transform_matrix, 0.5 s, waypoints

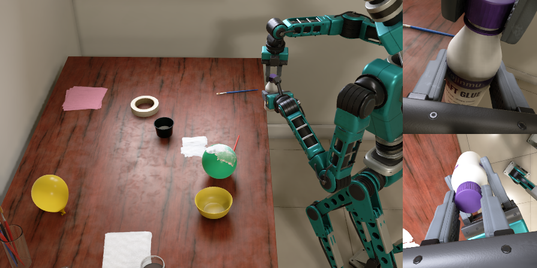R 482 99 921, 0 0 -100, -75 -66 0, 29. L 488 94 844, 81 -49 -34, -52 -86 0, 51. Camera -654 1471 2075, 58 -52 -63, -67 -74 -2
right matrix: 0.663 -0.749 0.004 0.482 -0.749 -0.663 -0.001 0.099 0.004 -0.003 -1.000 0.921; gripper: 0.029
left matrix: 0.291 -0.516 0.806 0.488 -0.172 -0.856 -0.487 0.094 0.941 0.003 -0.338 0.844; gripper: 0.051

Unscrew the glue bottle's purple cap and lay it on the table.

right matrix: 0.986 0.167 -0.005 0.480 0.167 -0.986 0.001 0.100 -0.005 -0.002 -1.000 0.922; gripper: 0.014
left matrix: 0.293 -0.520 0.803 0.489 -0.178 -0.854 -0.488 0.094 0.939 0.000 -0.343 0.844; gripper: 0.028
